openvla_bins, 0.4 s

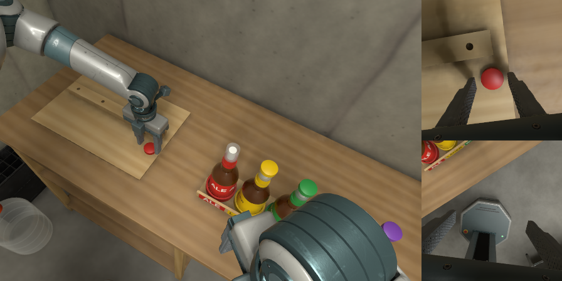R 52 223 416, -10 55 83, 37 80 -48, 128. L -202 15 940, -10 55 83, 87 46 -19, 58. Base. Camera 848, 10 -54 -83

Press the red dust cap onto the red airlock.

128 128 128 128 128 128 255 127 131 133 128 128 128 115 128 128 128
